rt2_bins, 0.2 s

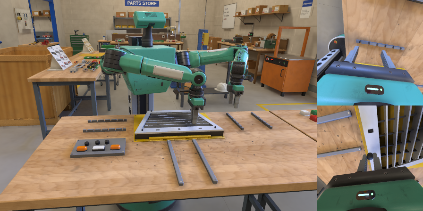R 619 51 87, 0 -1 -100, -97 25 0, 19. L 487 384 87, 0 -1 -100, 97 -26 0, 70. Base. Camera 1454 -451 509, -88 34 -34, 35 94 1

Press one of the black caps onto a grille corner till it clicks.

0 134 165 128 128 128 128 237 130 133 128 128 128 128 94 128 128 128
